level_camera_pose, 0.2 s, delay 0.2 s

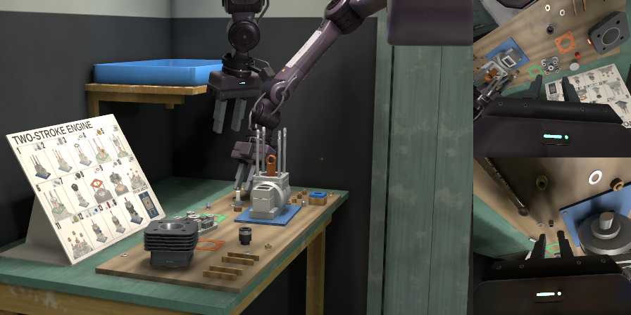R 18 410 1865, -30 86 -40, 80 0 -60, 25. L -20 201 1538, -17 97 20, -77 0 -64, 40. Base. Camera 475, 0 17 98, 100 0 0
R505603716470586460580500440025 L495550634483597520423500436040 B500500500

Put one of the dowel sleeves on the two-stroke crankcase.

R505604716470586460580500440025 L495550635
